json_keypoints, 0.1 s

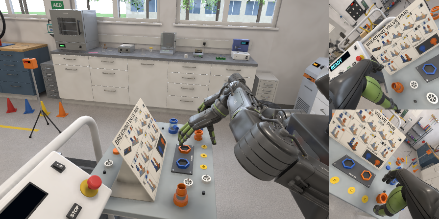R 338 -414 191, 0 1 -100, 100 -6 0, 69, tips 15 5 124, 23 88 125, 6 90 125, -10 40 66, -21 39 60. L 420 -80 260, 0 0 -100, -100 0 0, 96, tips 15 12 123, 21 -106 124, 4 -106 125, -13 -107 122, -28 -104 102. Base. Camera 484 589 692, 8 -90 -43, -99 -10 3
{"right": {"points": [338.5, -415.0, 311.4, 293.7, -411.0, 191.5, 382.7, -416.4, 191.3], "thumb": [15.1, 5.1, 124.4], "index": [23.5, 88.3, 125.3], "middle": [6.0, 90.3, 125.3], "ring": [-10.0, 40.4, 66.0], "little": [-21.2, 39.2, 59.5]}, "left": {"points": [419.8, -79.8, 380.0, 361.5, -79.6, 260.2, 477.5, -79.6, 259.9], "thumb": [15.0, 12.0, 123.1], "index": [21.1, -105.6, 124.2], "middle": [4.0, -106.2, 125.3], "ring": [-12.6, -106.9, 121.5], "little": [-28.2, -104.4, 102.2]}, "base": [0.0, 0.0, 0.000]}

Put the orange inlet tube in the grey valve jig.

{"right": {"points": [349.5, -449.0, 280.8, 305.5, -444.8, 160.8, 393.8, -452.4, 160.8], "thumb": [15.1, 4.5, 124.4], "index": [23.5, 89.6, 125.2], "middle": [6.0, 88.5, 124.9], "ring": [-10.0, 39.9, 66.2], "little": [-21.2, 39.2, 59.4]}, "left": {"points": [419.2, -79.3, 380.5, 361.0, -79.3, 260.6, 477.0, -79.2, 260.4]}}
